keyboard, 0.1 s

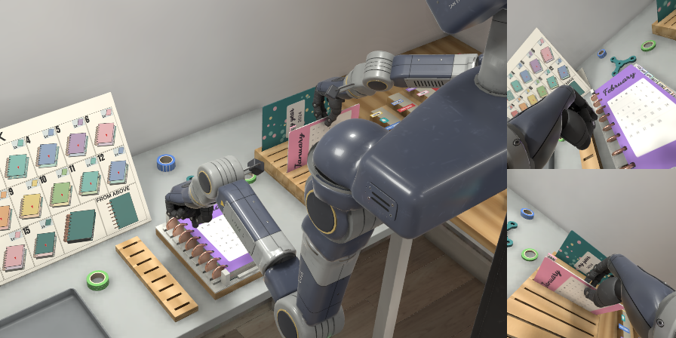R 202 1101 1585, -6 99 8, -58 -10 81, 4, tips 15 37 124, 24 56 126, 6 56 125, -10 40 66, -21 39 59. L -85 1142 1256, -1 100 0, 58 0 -81, 0, tips 21 -44 80, 17 -48 124, 6 -44 75, -10 -40 66, -22 -38 60. Base. Camera 2049, 2 62 78, 100 -3 0

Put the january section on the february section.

R> x2 thumb 0 2 0 index 0 -2 0 middle 0 -2 0
